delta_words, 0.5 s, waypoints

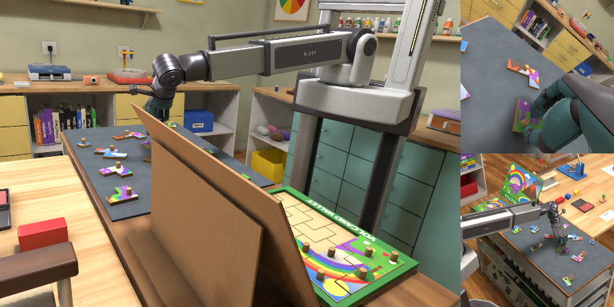R -213 301 951, 0 100 -1, -41 0 91, 24, tips 15 28 122, 23 67 123, 6 67 123, -8 31 78, -18 32 70. Base. Camera 360, 3 34 94, 100 -9 0

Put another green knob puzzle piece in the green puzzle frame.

R down 27 tipleft 1 open 1t500500500m500501500r500500500l500500500 B500500500
